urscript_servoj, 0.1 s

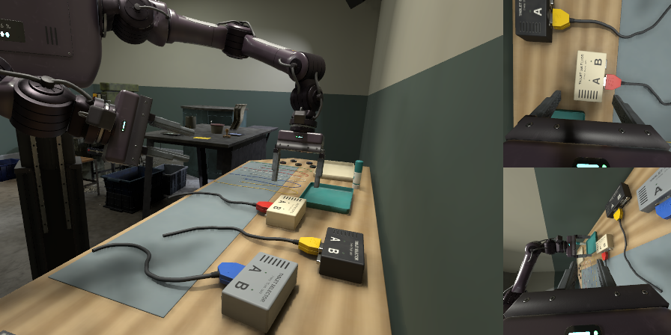R joints 62 19 -88 91 -17 9 -45, 447 231 206, 2 95 -30, 23 -30 -93, 36. L joints 16 88 -34 83 -65 13 -150, 406 536 92, 15 -21 -97, -81 -59 0, 98. Torso joints 824. Camera 938 61 299, -82 52 -25, 53 85 5
servoj([1.0870, 0.3301, -1.5388, 1.5826, -0.2910, 0.1514, -0.7850]) # right
rq_move(171) # right
servoj([0.2832, 1.5323, -0.5900, 1.4402, -1.1264, 0.2275, -2.6108]) # left
rq_move(28) # left
set_torso([0.824])

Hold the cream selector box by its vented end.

servoj([1.0868, 0.3325, -1.5385, 1.5866, -0.2912, 0.1494, -0.7848]) # right
servoj([0.2783, 1.5388, -0.5929, 1.4471, -1.1182, 0.2313, -2.6047]) # left
